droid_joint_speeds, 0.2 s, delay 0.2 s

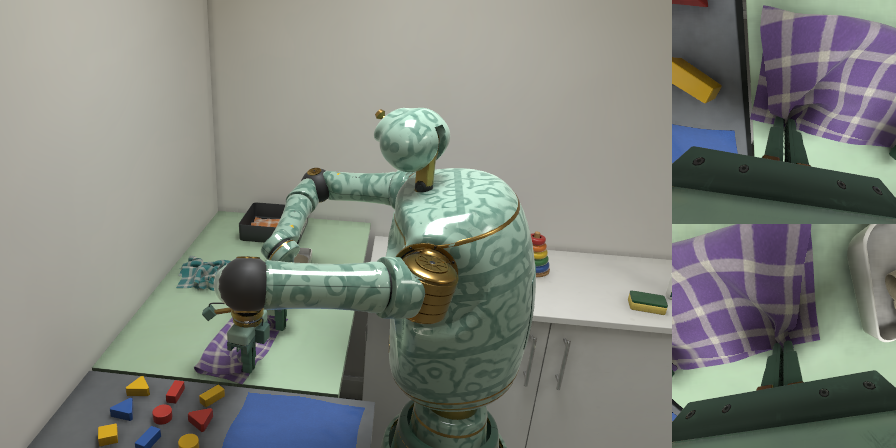R joints 97 22 -103 109 -128 93 69, 435 -55 16, 0 0 -100, -15 -99 0, 2. L joints 114 27 -123 109 -109 71 51, 465 122 17, 1 0 -100, -14 -99 0, 4. Torso joints 229. Base. Camera 128 1188 857, 13 -91 -40, -99 -15 3

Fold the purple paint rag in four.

[0.00, 0.06, -0.01, 0.06, -0.01, -0.01, 0.00, 0.88, 0.01, 0.06, -0.02, 0.03, -0.01, -0.01, -0.03, 0.85, 0.000, 0.000, 0.000, 0.00]
